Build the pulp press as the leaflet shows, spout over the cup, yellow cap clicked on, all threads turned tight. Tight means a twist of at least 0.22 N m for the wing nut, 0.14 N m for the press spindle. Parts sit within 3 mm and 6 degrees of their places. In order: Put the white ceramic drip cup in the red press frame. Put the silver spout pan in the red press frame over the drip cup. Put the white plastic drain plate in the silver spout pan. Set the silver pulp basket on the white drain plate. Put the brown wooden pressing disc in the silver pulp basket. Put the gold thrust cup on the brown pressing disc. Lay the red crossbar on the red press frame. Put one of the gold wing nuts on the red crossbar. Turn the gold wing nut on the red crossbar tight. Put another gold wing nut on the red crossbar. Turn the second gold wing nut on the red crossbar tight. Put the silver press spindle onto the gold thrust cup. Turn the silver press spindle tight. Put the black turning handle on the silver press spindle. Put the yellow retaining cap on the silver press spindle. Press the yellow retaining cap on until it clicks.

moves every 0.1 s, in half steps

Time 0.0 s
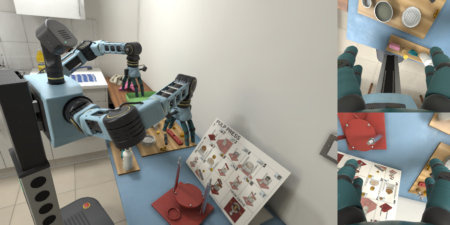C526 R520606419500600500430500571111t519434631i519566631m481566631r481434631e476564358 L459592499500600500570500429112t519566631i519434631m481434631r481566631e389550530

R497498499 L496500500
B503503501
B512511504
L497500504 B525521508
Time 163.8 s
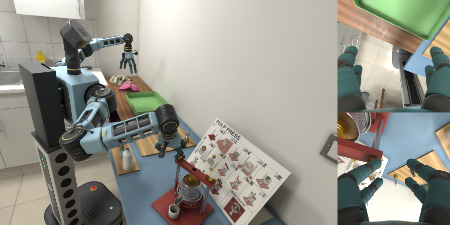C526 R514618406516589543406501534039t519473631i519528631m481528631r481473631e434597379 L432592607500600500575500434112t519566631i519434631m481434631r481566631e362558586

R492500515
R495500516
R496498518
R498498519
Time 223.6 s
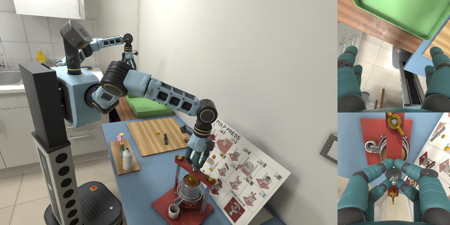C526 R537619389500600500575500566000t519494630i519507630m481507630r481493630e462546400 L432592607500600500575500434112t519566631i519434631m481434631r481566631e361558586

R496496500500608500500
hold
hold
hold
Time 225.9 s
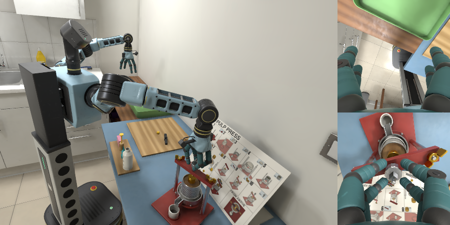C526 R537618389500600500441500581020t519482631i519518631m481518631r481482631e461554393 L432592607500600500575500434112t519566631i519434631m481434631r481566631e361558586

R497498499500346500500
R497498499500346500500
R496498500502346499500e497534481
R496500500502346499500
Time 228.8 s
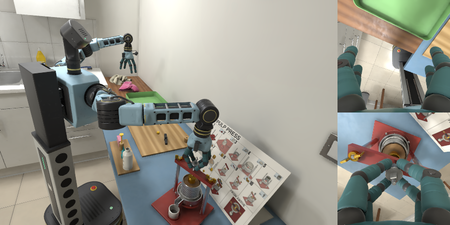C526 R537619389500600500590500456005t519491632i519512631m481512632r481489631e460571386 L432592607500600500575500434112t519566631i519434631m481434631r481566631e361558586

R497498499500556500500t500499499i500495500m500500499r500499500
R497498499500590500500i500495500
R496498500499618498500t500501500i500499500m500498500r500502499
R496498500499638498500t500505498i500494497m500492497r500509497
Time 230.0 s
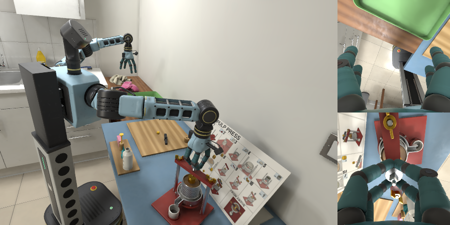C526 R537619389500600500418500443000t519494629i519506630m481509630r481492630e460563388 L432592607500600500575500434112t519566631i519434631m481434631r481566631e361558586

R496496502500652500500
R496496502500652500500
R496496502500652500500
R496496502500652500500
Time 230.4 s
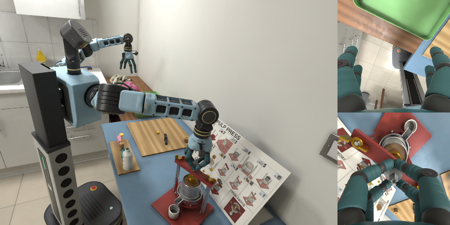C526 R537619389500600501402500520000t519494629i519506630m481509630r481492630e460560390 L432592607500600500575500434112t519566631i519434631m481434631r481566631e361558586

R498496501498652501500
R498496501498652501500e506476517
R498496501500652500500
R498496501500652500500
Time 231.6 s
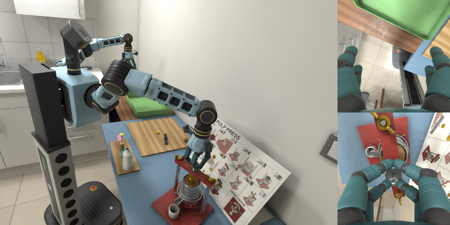C526 R537619389500600500586500551000t519494629i519506630m481508630r481492630e463546401 L432592607500600500575500434112t519566631i519434631m481434631r481566631e361559586

R497496499500564500500
hold
Rt499506498i500489495m500489495r500513494
Rt499507497i500488494m500487494r500514493
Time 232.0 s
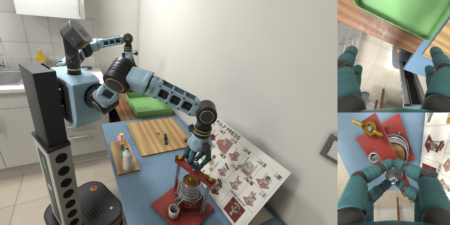C526 R537619389500600500594500534000t519493629i519506630m481508630r481492630e464544404 L432592607500600500575500434112t519566631i519434631m481434631r481566631e361559586

hold
Rt499507497m500488494
R497496499500498500500t499502499i500493496m500493496r500508496
Rt499495501i500504500m500502500r500498500
R497496499500494500500t499489502i500511501m500509501r500491501
R497496499499490498500t500489502i500512502m500510502r500490501
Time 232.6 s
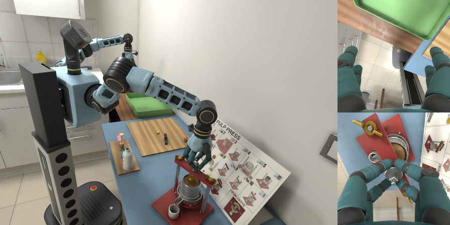C526 R537619389500600500594500535005t519489630i519510630m481511630r481489630e464544404 L432592607500600500575500434112t519566631i519434631m481434631r481566631e361559586

R497498499500478500500t500490501i500511501m500510501r500490500
R496498502500460500500t500496500i500505500m500504500r500495500e495512485
R496498502500426500500t500499500i500501500m500501500r500499500
R496498502500390500500t500502500
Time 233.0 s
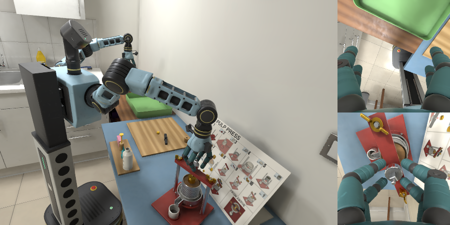C526 R537619389500600500586500551022t519480631i519519631m481519631r481481631e463545402 L432592607500600500575500434112t519566631i519434631m481434631r481566631e361558586

R497498499500366500500r500501500
R497498499500352500500i500499500
R497498499500348500500
R497498499500346500500
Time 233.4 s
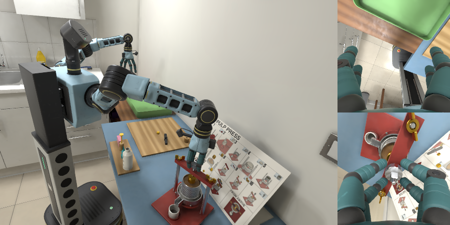C526 R537619389500600500529500596020t519482631i519518631m481519631r481481631e462550397 L432592607500600500575500434112t519566631i519434631m481434631r481566631e361558586

R497498499500346500500
R498498501500346500500e495538471
R498498501500346500500
R496498502500346500500
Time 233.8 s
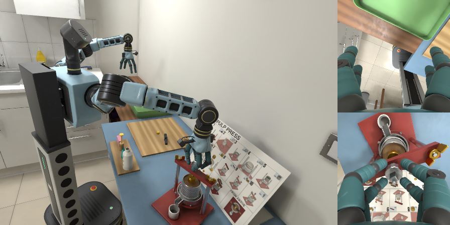C526 R537619389500600500449500586019t519482631i519518631m481519631r481481631e461555393 L432592607500600500575500434112t519566631i519434631m481434631r481566631e361558586

R496500500500346500500
R497498499500346500500
R497498499500346500500
R498498501502346499500
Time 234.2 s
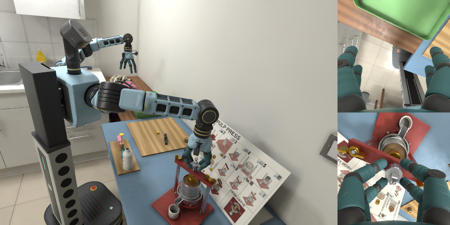C526 R537619389500600500402500521019t519482631i519518631m481519631r481481631e460559390 L432592607500600500575500434112t519566631i519434631m481434631r481566631e361558586

R497498499502346499500
R496498500502346499500e500530487
R496498500500346500500
R496500502500344500500
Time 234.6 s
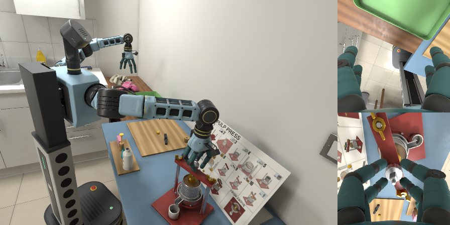C526 R537619389500600500418500443019t519482631i519518631m481518631r481481631e460563388 L432592607500600500575500434112t519566631i519434631m481434631r481566631e361558586

R498498501500344500500
R497498499500346500500
R497498499502346499500
R497498499502346499500e501524493
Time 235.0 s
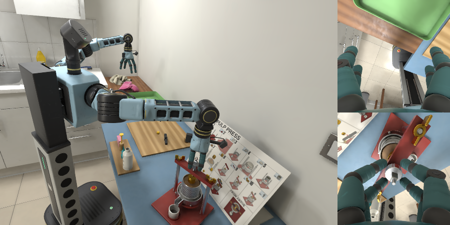C526 R537619389499600500486500401019t519482631i519518631m481518631r481481631e460566387 L432592607500600500575500434112t519566631i519434631m481434631r481566631e361558586

R497498499502346499500
R497498499500346500500
R497498499500346500500
R498498501500352500500
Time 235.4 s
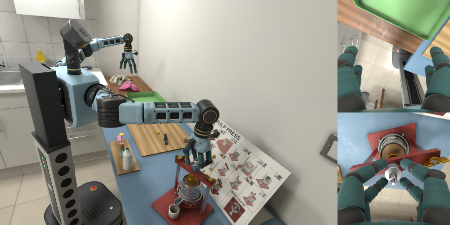C526 R537619389500600500563500423019t519482631i519518631m481518631r481481631e461569386 L432592607500600500575500434112t519566631i519434631m481434631r481566631e361558586

R496498502500390500500
hold
hold
hold
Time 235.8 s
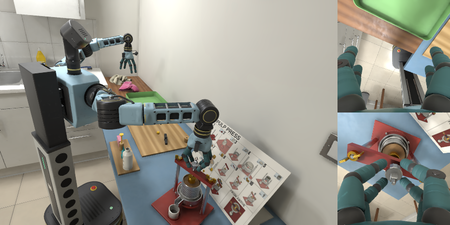C526 R537619389500600500592500460019t519482631i519518631m481518631r481481631e460570386 L432592607500600500575500434112t519566631i519434631m481434631r481566631e361558586

hold
hold
Rt500505500i500495500m500495500r500504500
hold
Rt500505500i500495500m500495500r500504500
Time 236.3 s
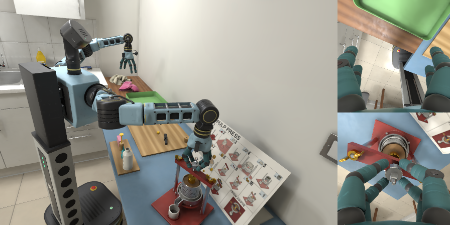C526 R537619389500600500592500461015t519485631i519516631m481516631r481483631e461570386 L432592607500600500575500434112t519566631i519434631m481434631r481566631e361558586

R497498499500502500500t500505500i500495500m500495500r500504500
Rt500505500i500495500m500495500r500504500
Rt500503500i500495500m500495500r500504500
R497498499500502500500t500499500i500495500m500500499r500502500
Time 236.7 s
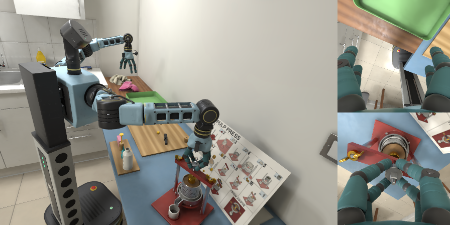C526 R537619389500600500592500460005t519490631i519511631m481512632r481487631e461570386 L432592607500600500575500434112t519566631i519434631m481434631r481566631e361558586

R497500499500510500500i500494500r500499500
R497500499500548500500t500505498i500493497m500492497r500506498e500502500
R496500500500592500500t500515493i500481489m500479490r500520490
R496498500499628498500t500520490i500473483m500471484r500529484
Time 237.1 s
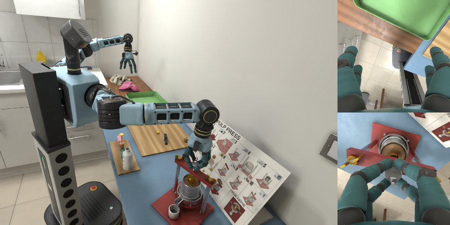C526 R537619389499600500586500450000t519491631i519507631m481510630r481488631e461570386 L432592607500600500575500434112t519566631i519434631m481434631r481566631e361558586

R496498500499646498500t499519489i500472481m500470482r500530482
R496496500499652498500t499519488i500470478m500470479r500530480e500486504
R496496502500654500500t499520488i500469477m500470478r500530479
R496496502500654500500
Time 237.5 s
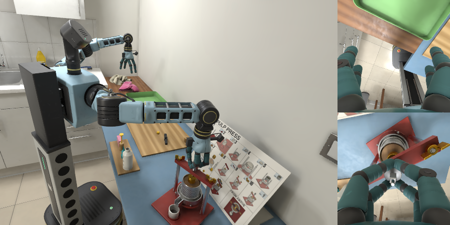C526 R537620389499600500518500402000t520495629i519505630m481505629r481493629e460568387 L432592607500600500575500434112t519566631i519434631m481434631r481566631e361559586

R498496501500654500500
R498496501499654498500
R498496501499656498500e501482506
R498496501499656498500
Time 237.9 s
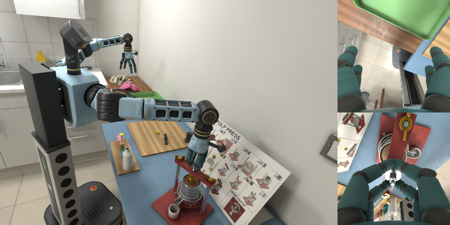C526 R537620389499600500441500420000t520496629i519506630m481505629r481493629e460565388 L432592607500600500575500434112t519566631i519434631m481434631r481566631e361559586

R500496500499656498500
R500496500500656500500
R500496500500656500500
R500496500500656500500e504478512
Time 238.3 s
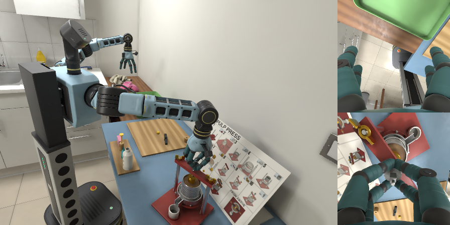C526 R536620389500600500401500490000t520496629i519506630m481505629r481493629e460561389 L432592607500600500575500434112t519566631i519434631m481434631r481566631e361558586

R499496498499654498500
R499496498499654498500
R499496498499654498500
R499496498500656500500
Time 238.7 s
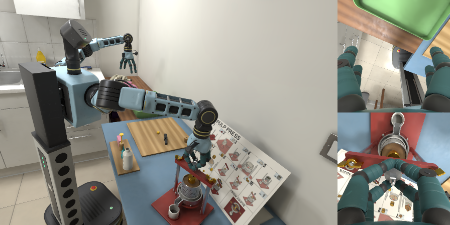C526 R537620390500600500425500566000t520496629i519506630m481505629r481493629e460557391 L432592607500600500575500434112t519566631i519434631m481434631r481566631e361558586

R499496498500652500500
R498496496500630500500
R498496496500604500500e505482515
R498496496500582500500
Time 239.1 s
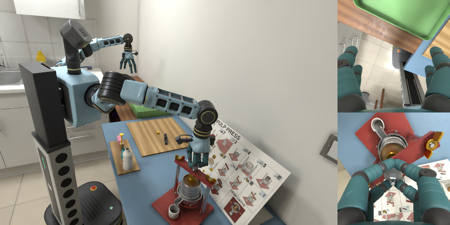C526 R537620390500600500482500598000t520496629i519506630m481505629r481493629e461553394 L432592607500600500575500434112t519566631i519434631m481434631r481566631e361558586

R498496496500570500500
R496496497500566500500
R496496497500566500500
R496496497498566501500
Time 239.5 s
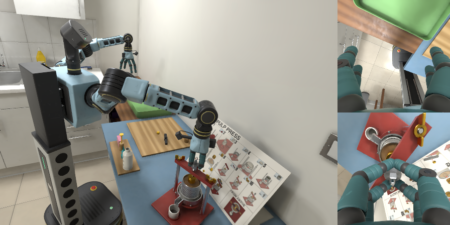C526 R537620390500600500525500597000t520496629i519506630m481505629r481493629e462551396 L432592607500600500575500434112t519566631i519434631m481434631r481566631e361558586

R496496497498566501500
R496496497500564500500
R496496497499564498500e503490510
R496496497499566498500
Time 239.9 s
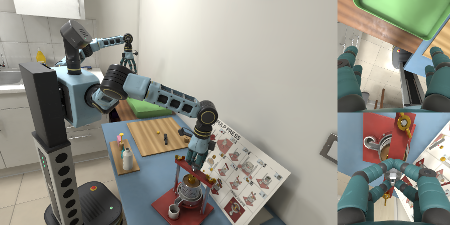C526 R537620389500600500556500583000t520495629i519505630m481505629r481494629e462548398 L432592607500600500575500434112t519566631i519434631m481434631r481566631e361558586

R496496497500564500500
R496496497500554500500
R496496497500540500500
R496498500500486500500
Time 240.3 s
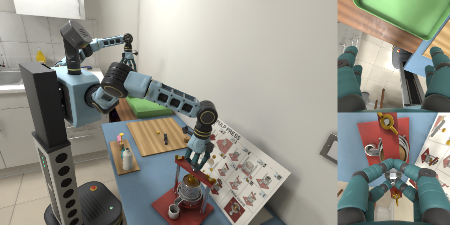C526 R537620389500600500578500563000t520495629i519505630m481505629r481495629e463547400 L432592607500600500575500434112t519566631i519434631m481434631r481566631e361558586

hold
hold
hold
Rm500471479
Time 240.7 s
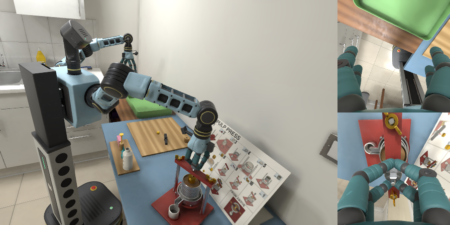C526 R537620389500600500571500571000t520496628i519506630m481504629r481494629e463548399 L432592607500600500575500434112t519566631i519434631m481434631r481566631e361558586

Rt499516490i500471480m500474482r500526482
Rt499503497i500487491m500489493r500511493
Rt499486502i500510500m500512501r500490501
Rt499479502i500520501m500521502r500481502
Rt499479503i500523502m500524503r500478503
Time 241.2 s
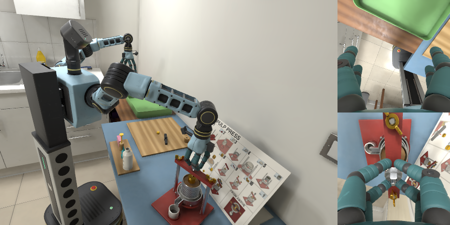C526 R537620389500600500570500571011t520485630i519512630m481512629r481488629e463548399 L432592607500600500575500434112t519566631i519434631m481434631r481566631e361559586

Rt499487501i500519501m500519502r500481502
Rt499496500i500507500m500507500r500493500
Ri500501500m500501500r500499500
Rt500501500i500498500m500498500r500502500
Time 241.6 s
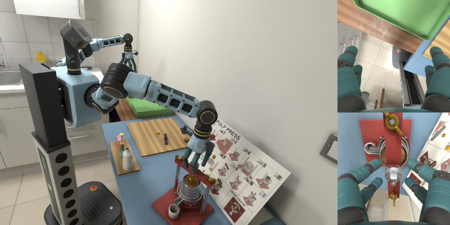C526 R537620389500600500570500571038t518473631i519528631m481528631r481472631e463548399 L432592607500600500575500434112t519566631i519434631m481434631r481566631e361559586

Ri500498500m500498500r500502500
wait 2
R498484501
R498456501
R487428518499492498500e479480506
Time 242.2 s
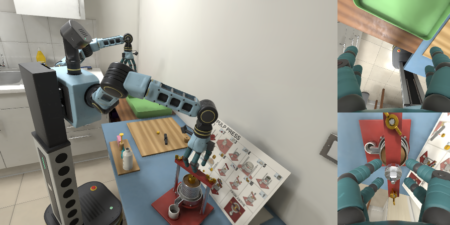C526 R537618389500600500570500571036t519474631i519527631m481526631r481474631e463547400 L432592607500600500575500434112t519566631i519434631m481434631r481566631e361559586

R462412555500478500500e451484491
R436422595500460500500e428504467
R416448627500444500500e424534446
R412484647500428500500e444568432
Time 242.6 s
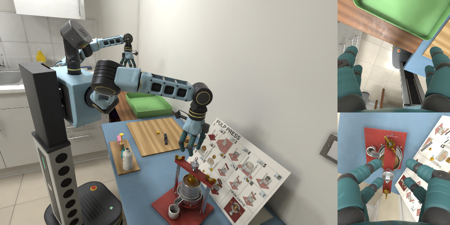C526 R530607401500600500558500581036t519474631i519527631m481526631r481474631e453546396 L432592607500600500575500434112t519566631i519434631m481434631r481566631e361559586

R420514658500416500500e479588436
R437540665500406500500e518580455
R453558669503398501500e549564478
R464572670503392501500e575550498
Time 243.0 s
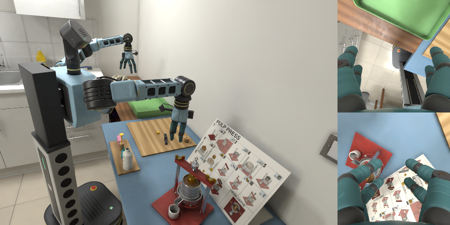C526 R519611425501600499515501599036t519474631i519527631m481526631r481474631e452558388 L432592607500600500575500434112t519566631i519434631m481434631r481566631e362559586

R473582670503388501500e597550512
R479590669503386501500
R481594668503386501500
R483596667503386501500
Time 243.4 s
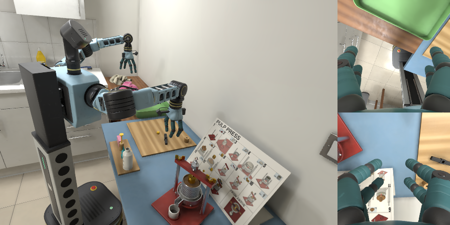C526 R516622448500600499464501593036t519474631i519527631m481526631r481474631e468565392 L432592607500600500575500434112t519566631i519434631m481434631r481566631e361558586

R484596669503386501500
R486596668504386500500
R486596668504386500500
R484598665504388500500
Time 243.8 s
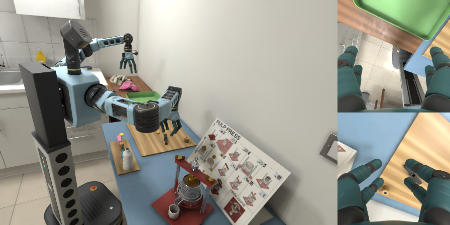C526 R514639476499600499414500550036t519474631i519527631m481526631r481474631e489584404 L432592607500600500575500434112t519566631i519434631m481434631r481566631e361558586

R484598660504392500500e571658637
R485596640504408498500
R488590602501432497500
R489574564501458497500
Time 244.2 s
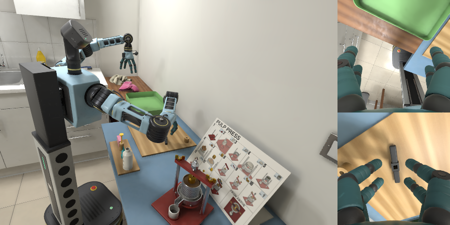C526 R513654498499600500400499502036t519474631i519526631m481526631r481474631e498605423 L432592607500600500575500434112t519566631i519434631m481434631r481566631e361558586

R493548530
hold
hold
R496502500502498499500
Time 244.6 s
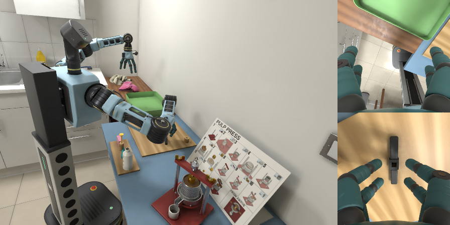C526 R512660502499600500400499493036t519474631i519526631m481526631r481474631e498609427 L432592607500600500575500434112t519566631i519434631m481434631r481566631e361558586

hold
R497500499
hold
R498506501t500504500i500496500m500495500r500505500
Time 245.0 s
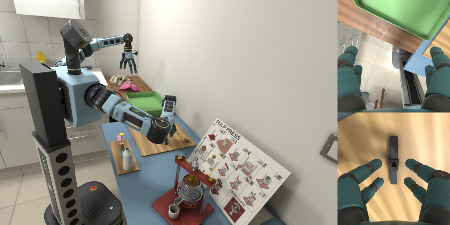C526 R512660502500600500400500492036t519474631i519526631m481526631r481474631e498609426 L432592607500600500575500434112t519566631i519434631m481434631r481566631e361558586

R498522501
R497540499t500504500i500495500m500495500r500505500
R497550499500502500500t500504500i500496500m500495500r500505500
R497546499t500504500i500496500m500495500r500505500
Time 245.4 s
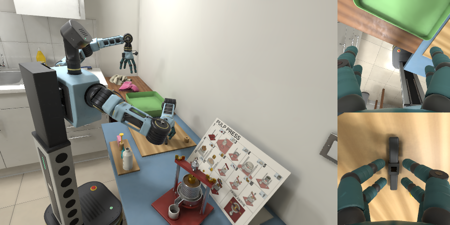C526 R512666502499600500400499492025t519479631i519521631m481520631r481480631e498610427 L432592607500600500575500434112t519566631i519434631m481434631r481566631e361558586

R497530499t500504500i500496500m500495500r500505500
Rt500504500i500496500m500495500r500505500
Rt500504500i500496500m500495500r500505500
Rt500504500i500496500m500495500r500505500
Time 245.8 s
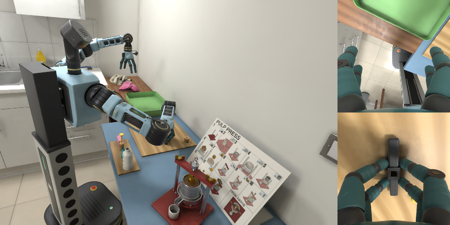C526 R512669502499600500400499493017t519484631i519517631m481515631r481485631e498611427 L432592607500600500575500434112t519566631i519434631m481434631r481566631e361558586

Rt500504500i500496500m500501500r500500499
Rt500500501i500496500m500501500r500499500
Rt500503498i500495498m500492497r500508497
Rt500508496i500488495m500485494r500516494
Rt500513494i500482491m500479491r500521491
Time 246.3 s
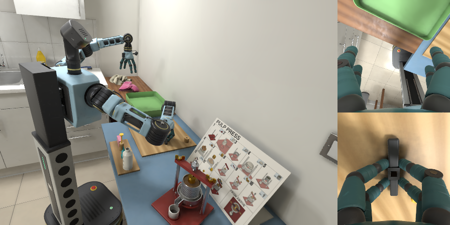C526 R512669502499600500400499493012t519486630i519514631m481514631r481486631e498611427 L432592607500600500575500434112t519566631i519434631m481434631r481566631e361558586

hold
Ri500483492
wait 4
R499500498
R499502498
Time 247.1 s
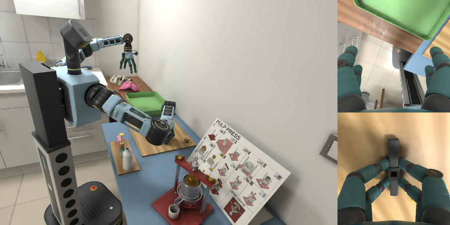C526 R512669502499600500400499493010t519487630i519513630m481513631r481487631e498611427 L432592607500600500575500434112t519566631i519434631m481434631r481566631e361558586

hold
hold
hold
R502474490500498500500
R504448476499496498500
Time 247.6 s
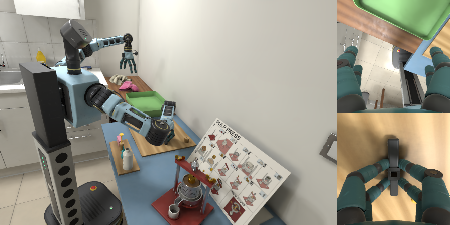C526 R512669502499600500400499493010t519487630i519513630m481513631r481487631e498611426 L432592607500600500575500434112t519566631i519434631m481434631r481566631e361558586

R512418443499490498500
R517400409500482500500
R521392377500478500500
R525390362500474500500
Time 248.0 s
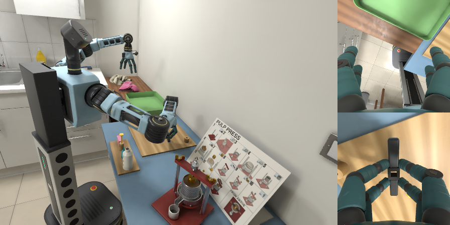C526 R515655491500600500401500486010t519487630i519513630m481513631r481487631e496600416 L432592607500600500575500434112t519566631i519434631m481434631r481566631e361558586

R526392355498472501500
R528392354498472501500e416358408
R528392354498472501500e405374422
R527392352500472500500e400400434
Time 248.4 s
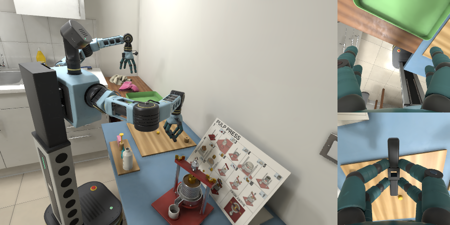C526 R520639468500600500404500471010t519487630i519513630m481513631r481487631e485577400 L432592607500600500575500434112t519566631i519434631m481434631r481566631e361558586

R529390352500472500500e401422445
R528392350500474500500
R528394350498474501500
R529400347498474501500
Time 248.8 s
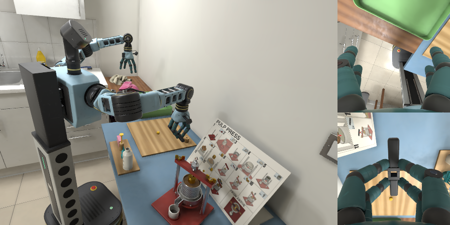C526 R525623446501600501409501458010t519487630i519513630m481513631r481487631e469566392 L432592607500600500575500434112t519566631i519434631m481434631r481566631e361558586

R530406344498472501500
R530414340498472501500
R530428335500474500500
R531442330500476500500
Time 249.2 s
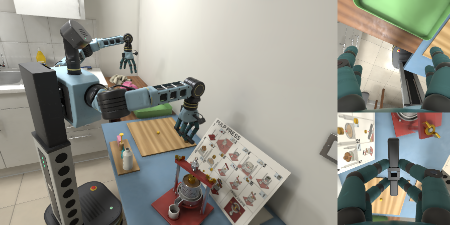C526 R530609422500600501416500445010t519487630i519513630m481513631r481487631e461563389 L432592607500600500575500434112t519566631i519434631m481434631r481566631e361558586

R532464327497478499500
R530484333497480499500
R523508363497486499500
R515522401497490499500e509518496
